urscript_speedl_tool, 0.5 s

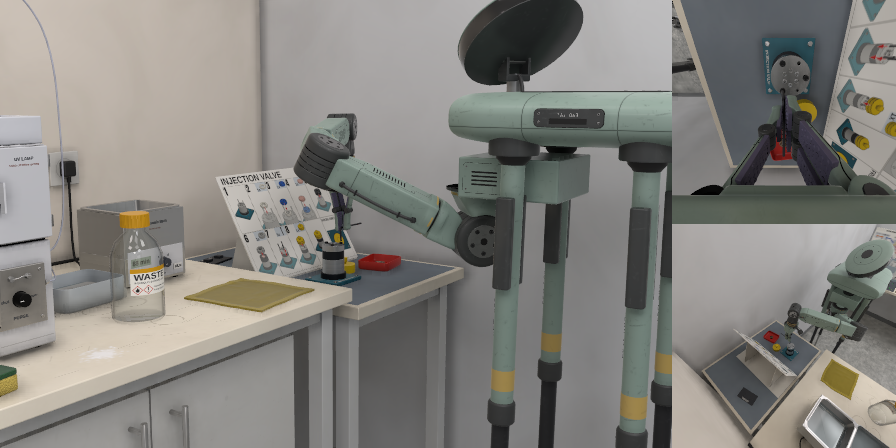R 20 331 2003, 3 100 4, -81 0 59, 3. Base. Camera 477, 0 16 99, 100 0 0

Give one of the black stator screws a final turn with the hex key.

speedl(in_tool([0.000, 0.000, 0.012, 0.00, 0.00, 0.00]), a=5)
rq_move(255)
set_base([0.000, 0.000, 0.000])
